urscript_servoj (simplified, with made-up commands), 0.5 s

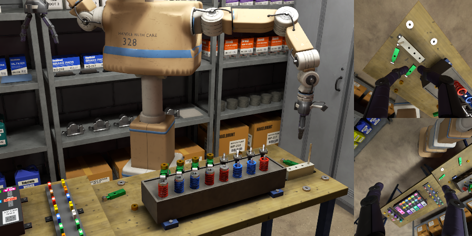R joints -12 146 31 111 -71 53 53, 311 -354 1363, 0 0 -100, 0 100 0, 126, tips 0 -74 146, 0 74 147. L joints 58 100 -102 82 -48 11 -108, 123 674 994, 0 0 -100, 100 -5 0, 18, tips 0 18 146, 0 -17 147. Torso joints 704. Base. Camera 1574 528 1582, -91 -23 -35, -25 97 0
right: servoj([-0.2134, 2.5519, 0.5451, 1.9303, -1.2465, 0.9205, 0.9188])
right: rq_move(0)
right: set_thumb([0.000, -0.074, 0.146])
right: set_index([0.000, 0.074, 0.147])
left: servoj([1.0140, 1.7506, -1.7718, 1.4273, -0.8347, 0.1950, -1.8825])
left: rq_move(218)
left: set_thumb([0.000, 0.018, 0.146])
left: set_index([0.000, -0.017, 0.147])
set_torso([0.704])
set_base([0.000, 0.000, 0.0000])

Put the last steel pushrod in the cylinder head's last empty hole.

right: servoj([-0.2135, 2.5517, 0.5439, 1.9301, -1.2469, 0.9198, 0.9174])
left: servoj([0.9469, 1.6546, -1.9635, 1.1225, -0.6133, 0.4249, -1.6936])
left: set_index([0.000, -0.017, 0.146])
set_base([0.000, 0.000, -0.0002])
